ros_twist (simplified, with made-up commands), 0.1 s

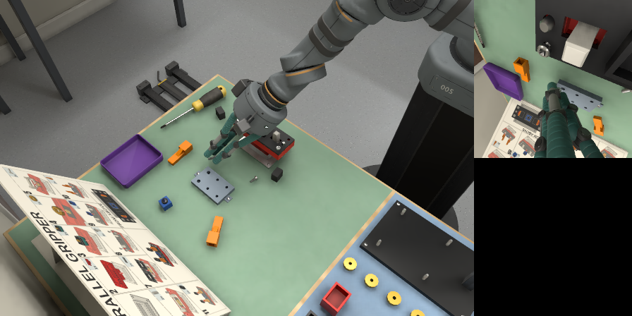R 500 -351 50, 52 -37 -77, -63 44 -64, 14. Base. Camera 840 80 809, -40 -41 -82, -69 72 -3

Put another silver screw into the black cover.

twist: {linear: {x: -0.041, y: 0.027, z: 0.209}, angular: {x: -0.10, y: 0.10, z: 0.29}}
gripper: {position: 0.010}
cmd_vel: {linear: {x: 0.000, y: 0.000}, angular: {z: 0.00}}
